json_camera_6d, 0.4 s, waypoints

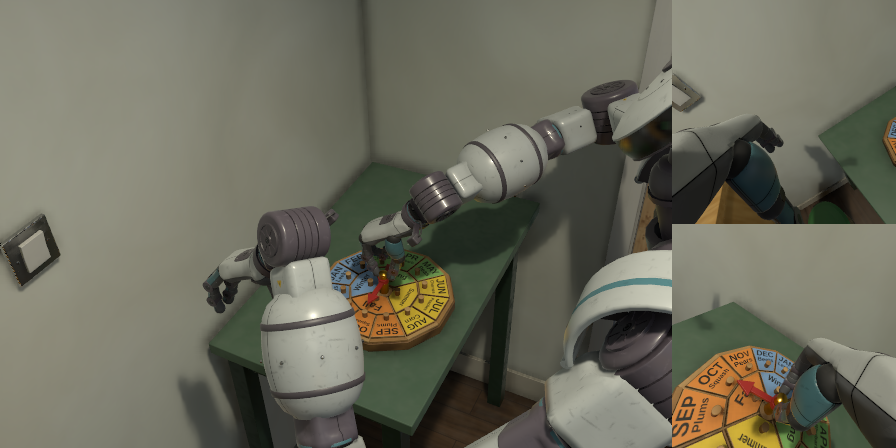R 106 104 1663, 8 79 61, -87 -25 43, 5, tips 21 39 154, 24 75 155, 8 54 91. L -133 149 1270, 8 78 62, 86 26 -43, 119, tips 21 14 152, 30 -130 154, 6 -130 154. Base. Camera 1205, -8 -78 -62
{"right": {"position": [0.106, 0.104, 1.663], "rotation": [-0.494, 0.565, -0.661, -0.866, -0.253, 0.432], "gripper": 0.005, "thumb": [0.021, 0.039, 0.154], "index": [0.024, 0.075, 0.155], "middle": [0.008, 0.054, 0.091]}, "left": {"position": [-0.133, 0.149, 1.270], "rotation": [0.499, -0.566, 0.656, 0.863, 0.258, -0.435], "gripper": 0.119, "thumb": [0.021, 0.014, 0.152], "index": [0.030, -0.130, 0.154], "middle": [0.006, -0.130, 0.154]}, "base": [0.000, 0.000, 0.000]}

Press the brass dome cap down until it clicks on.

{"right": {"position": [0.105, 0.101, 1.660], "rotation": [-0.503, 0.561, -0.657, -0.862, -0.268, 0.430], "gripper": 0.000, "thumb": [0.022, 0.049, 0.152], "index": [0.024, 0.067, 0.153], "middle": [0.009, 0.054, 0.084]}, "left": {"position": [-0.133, 0.149, 1.271], "rotation": [0.499, -0.566, 0.656, 0.863, 0.258, -0.435], "gripper": 0.119, "thumb": [0.021, 0.014, 0.152], "index": [0.030, -0.130, 0.154], "middle": [0.006, -0.130, 0.154]}, "base": [0.000, 0.000, 0.000]}
